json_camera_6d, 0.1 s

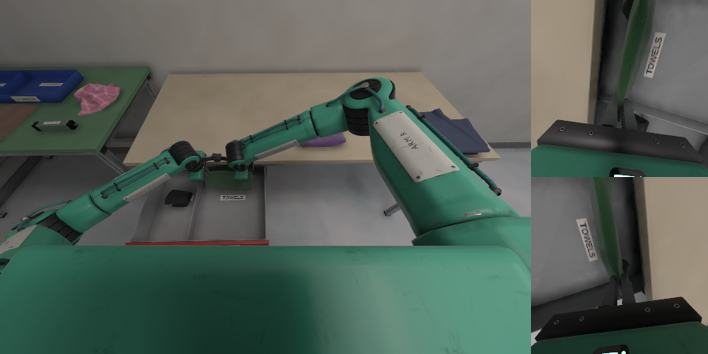R -92 -18 768, -1 26 97, -1 -97 26, 8. L -258 -16 767, 0 25 97, 1 97 -25, 8. Base. Head 0 57. Camera 1427, 0 -54 -84
{"right": {"position": [-0.092, -0.018, 0.768], "rotation": [-1.000, 0.006, -0.015, -0.010, -0.966, 0.258], "gripper": 0.008}, "left": {"position": [-0.258, -0.016, 0.767], "rotation": [1.000, -0.011, -0.001, 0.011, 0.968, -0.252], "gripper": 0.008}, "base": [0.000, 0.000, 0.000], "head": [0.001, 1.000]}

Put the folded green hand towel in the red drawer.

{"right": {"position": [-0.092, -0.017, 0.768], "rotation": [-1.000, 0.004, -0.014, -0.008, -0.966, 0.257], "gripper": 0.006}, "left": {"position": [-0.258, -0.016, 0.768], "rotation": [1.000, -0.005, -0.007, 0.003, 0.970, -0.245], "gripper": 0.005}, "base": [0.000, 0.000, 0.000], "head": [0.003, 0.999]}
